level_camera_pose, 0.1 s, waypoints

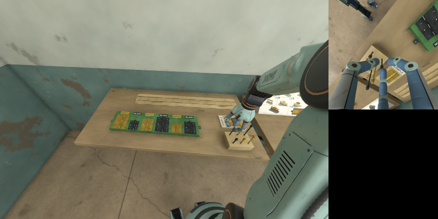R 368 511 373, -2 100 0, -14 0 99, 21, tips 0 -19 146, 16 9 146, -16 9 146. Base. Head -12 46. Camera 1538, 0 72 70, 100 0 0
R592628343498600500486500599021t500500500i500500500m500500500 B500500500 E500500

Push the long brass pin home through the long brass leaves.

R607628348500600500486500599021
